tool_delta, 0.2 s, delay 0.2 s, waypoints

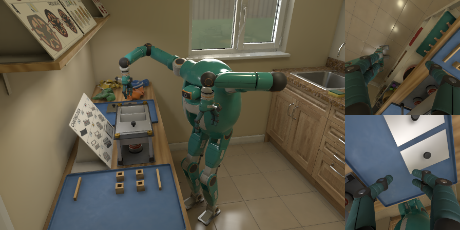R -329 634 1653, 0 100 0, 24 0 97, 41, tips 0 -30 146, 12 28 146, -12 29 146. L 155 571 1057, 0 100 -1, -78 -1 -63, 100, tips 0 59 145, 12 -58 147, -12 -58 147. Base. Camera 775, -1 43 90, 100 1 0

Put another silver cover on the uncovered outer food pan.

R520566548501500469499t500500500i500500500m500500500 L500500500500500500501t500500500i500500500m500500500 B500500500
